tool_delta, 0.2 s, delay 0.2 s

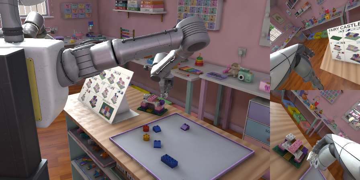R 166 503 1261, -1 100 -1, 48 1 88, 25, tips 15 27 134, 26 68 136, 8 69 135, -11 46 60. L -463 319 1333, 0 100 0, -10 0 -99, 104, tips 9 10 133, 25 -112 135, 6 -113 135, -11 -113 131. Base. Camera 634, 0 36 93, 100 0 0

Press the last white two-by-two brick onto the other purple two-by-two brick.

R529538516499500519485t507545480i496476491m498480490r500500500 L500500500500500500500 B500500500
